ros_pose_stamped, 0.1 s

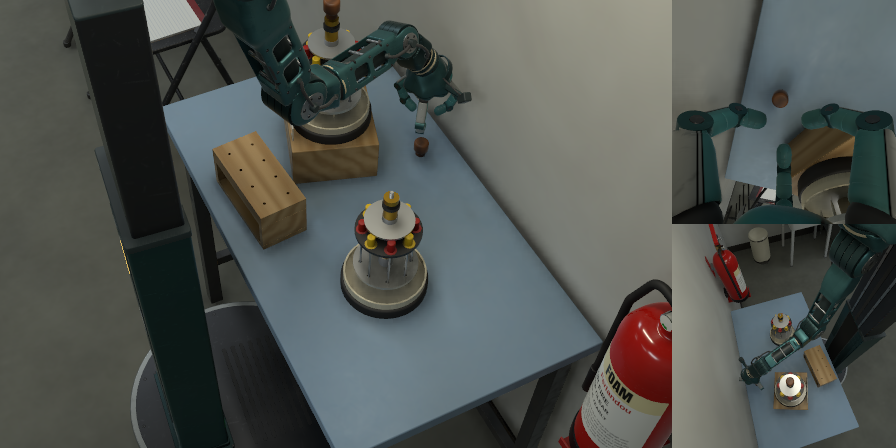R 481 145 121, 2 2 -100, -100 6 -2, 44, tips 0 -30 137, 26 15 136, -26 15 137. Base. Camera -190 -1060 1503, 23 57 -79, 93 -36 1
pose: {position: {x: 0.4813, y: 0.1454, z: 0.1214}, orientation: {x: -0.684, y: 0.729, z: 0.000, w: 0.015}}
gripper: {position: 0.0440}
thumb: {thumb_x: 0.0000, thumb_y: -0.0304, thumb_z: 0.1366}
index: {index_x: 0.0262, index_y: 0.0151, index_z: 0.1363}
middle: {middle_x: -0.0261, middle_y: 0.0151, middle_z: 0.1367}
base: {forward: 0.0000, left: 0.0000, turn_left: 0.000}

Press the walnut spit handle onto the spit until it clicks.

pose: {position: {x: 0.4858, y: 0.1520, z: 0.0854}, orientation: {x: -0.745, y: 0.667, z: 0.000, w: 0.002}}
thumb: {thumb_x: 0.0000, thumb_y: -0.0305, thumb_z: 0.1366}
index: {index_x: 0.0261, index_y: 0.0154, index_z: 0.1363}
middle: {middle_x: -0.0258, middle_y: 0.0151, middle_z: 0.1365}
